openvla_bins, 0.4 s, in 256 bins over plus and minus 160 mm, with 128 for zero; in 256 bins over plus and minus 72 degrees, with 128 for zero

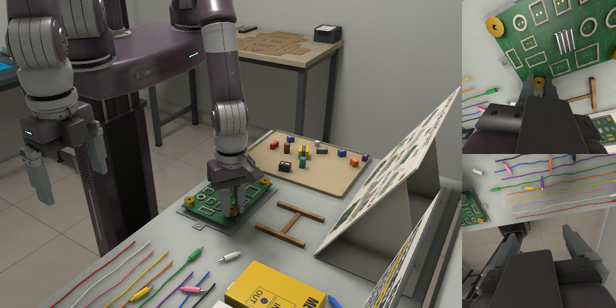R -256 42 668, 2 86 50, -57 43 -71, 94. L 3 121 926, 2 87 50, 93 -21 32, 22. Base. Camera 606, -2 -87 -50

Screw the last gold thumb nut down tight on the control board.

128 128 128 128 128 128 255 127 129 128 128 111 118 91 128 128 128
